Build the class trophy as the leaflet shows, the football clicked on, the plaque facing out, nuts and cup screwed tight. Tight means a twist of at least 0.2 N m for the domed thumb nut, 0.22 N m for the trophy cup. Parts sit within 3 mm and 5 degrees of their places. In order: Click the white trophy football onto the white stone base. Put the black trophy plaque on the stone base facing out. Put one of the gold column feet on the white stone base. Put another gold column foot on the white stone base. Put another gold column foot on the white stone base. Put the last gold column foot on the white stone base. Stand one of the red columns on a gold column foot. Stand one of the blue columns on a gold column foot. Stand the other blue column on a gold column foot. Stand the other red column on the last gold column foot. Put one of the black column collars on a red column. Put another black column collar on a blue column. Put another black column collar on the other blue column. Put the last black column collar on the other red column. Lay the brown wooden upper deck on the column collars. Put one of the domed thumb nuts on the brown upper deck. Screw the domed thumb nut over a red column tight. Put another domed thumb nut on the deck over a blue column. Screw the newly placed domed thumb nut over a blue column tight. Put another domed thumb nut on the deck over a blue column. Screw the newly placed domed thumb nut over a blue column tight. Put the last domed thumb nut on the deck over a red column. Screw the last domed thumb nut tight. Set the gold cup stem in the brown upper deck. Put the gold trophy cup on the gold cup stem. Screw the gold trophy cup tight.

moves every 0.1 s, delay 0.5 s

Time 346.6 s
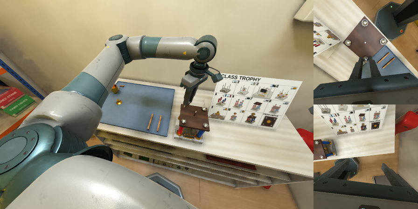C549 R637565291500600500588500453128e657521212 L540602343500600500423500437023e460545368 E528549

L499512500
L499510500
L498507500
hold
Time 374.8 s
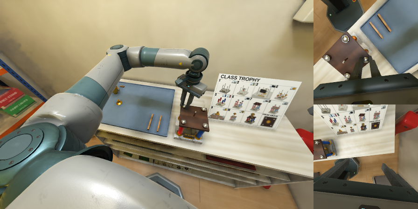C549 R637566291500600500588500453128e657521212 L539613345500600500438500579024e457555369 E528549

L498500500501570500500
L498500500501561500500
L498499500501550500500
L498499500501542500500
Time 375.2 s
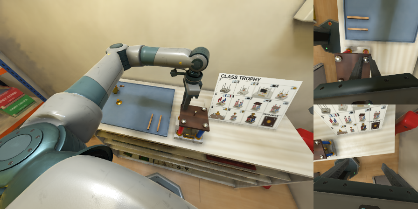C549 R637565291500600500588500453128e657521212 L539612345500600500513500599024e457553369 E528549

L498499499500538500500e501496500
L498499499500537500500
L498499499500537500500
L498499499500537500500
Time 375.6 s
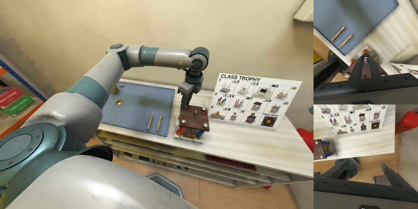C549 R637565291500600500588500453128e657521212 L539612345500600500578500563024e457554369 E528549

L498499499500537500500
L498499499500537500500
L498499499500537501500
L498500499500536501500
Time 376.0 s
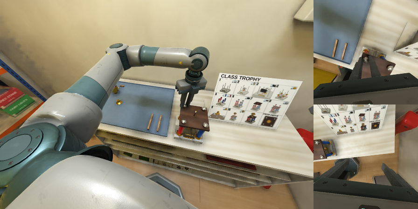C549 R637565291500600500588500453128e657521212 L539612345500600500597500523024e457553369 E528549

L498500499500536500500
L498500499500537500500
L498500500501535500500
L498499500501526500500
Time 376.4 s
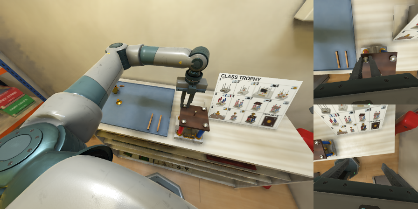C549 R637565291500600500588500453128e657521212 L539612345501600500599499483024e457553369 E528549

hold
hold
hold
L499499500500501500500
